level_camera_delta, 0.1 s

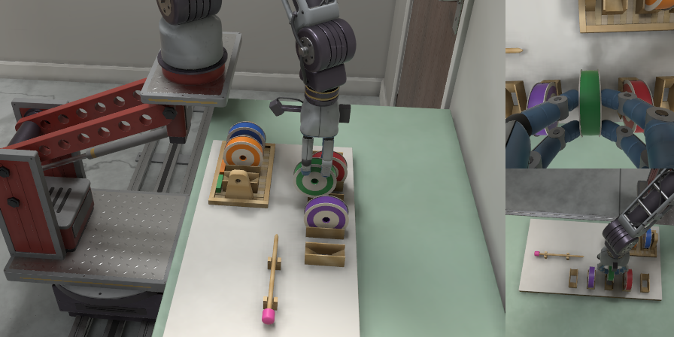R 117 727 916, 0 100 0, 11 0 99, 17, tips 18 -16 146, 18 17 146, -18 17 145, -18 -16 146. Base. Camera 862, 0 63 78, 100 1 0

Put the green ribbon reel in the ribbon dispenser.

R458480515500500500485t500509496i500487495m500487495r500513495 B500500500
